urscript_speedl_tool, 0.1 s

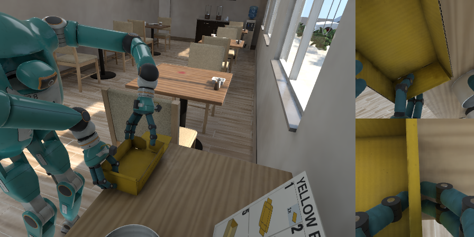R -180 527 501, 40 90 -14, -31 -1 -95, 6, tips 0 -11 145, 12 12 146, -12 12 146. L -109 432 621, -7 87 -49, 71 -30 -64, 119, tips 0 70 145, 12 -66 147, -12 -64 147. Base. Camera 553, 3 48 87, 100 -6 0

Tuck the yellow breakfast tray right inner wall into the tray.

speedl(in_tool([0.000, 0.000, 0.000, 0.00, 0.00, 0.00]), a=5) # right
rq_move(254) # right
set_thumb([0.000, 0.000, 0.000]) # right
set_index([0.000, 0.000, 0.000]) # right
set_middle([0.000, 0.000, 0.000]) # right
speedl(in_tool([-0.008, 0.026, 0.000, -0.15, -0.19, 0.64]), a=5) # left
rq_move(44) # left
set_thumb([0.000, -0.033, 0.001]) # left
set_index([0.000, 0.029, 0.001]) # left
set_middle([0.000, 0.039, -0.001]) # left
set_base([0.000, 0.000, 0.00])
